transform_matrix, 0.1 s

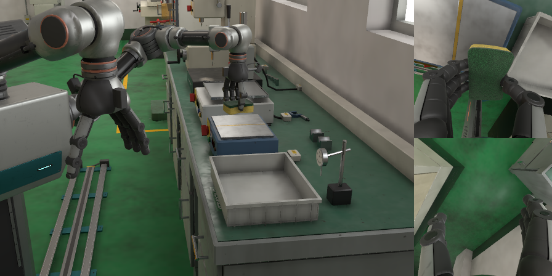R 659 -123 363, 0 0 -100, 0 100 0, 126, tips 0 -75 145, 23 74 147, 0 74 147, -23 74 147. L 363 702 217, 0 0 -100, 85 -53 1, 46, tips 0 35 145, 23 -28 147, 0 -28 147, -23 -28 147. Base. Camera 1304 -636 696, -59 73 -35, 78 63 0
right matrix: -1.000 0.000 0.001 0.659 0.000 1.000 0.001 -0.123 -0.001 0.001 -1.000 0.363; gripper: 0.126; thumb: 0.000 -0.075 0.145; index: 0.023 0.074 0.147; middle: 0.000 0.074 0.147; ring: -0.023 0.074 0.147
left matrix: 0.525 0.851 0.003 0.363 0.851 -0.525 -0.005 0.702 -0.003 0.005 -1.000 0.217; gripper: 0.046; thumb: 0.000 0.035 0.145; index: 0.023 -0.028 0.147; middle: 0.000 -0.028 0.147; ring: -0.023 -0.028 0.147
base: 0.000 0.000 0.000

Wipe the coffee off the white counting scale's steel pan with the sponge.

right matrix: -1.000 0.000 0.001 0.659 0.000 1.000 0.000 -0.123 -0.001 0.000 -1.000 0.363
left matrix: 0.511 0.860 -0.008 0.332 0.860 -0.511 0.000 0.729 -0.004 -0.007 -1.000 0.217; gripper: 0.030; thumb: 0.000 0.029 0.145; index: 0.023 -0.024 0.146; middle: 0.000 -0.024 0.146; ring: -0.023 -0.025 0.146
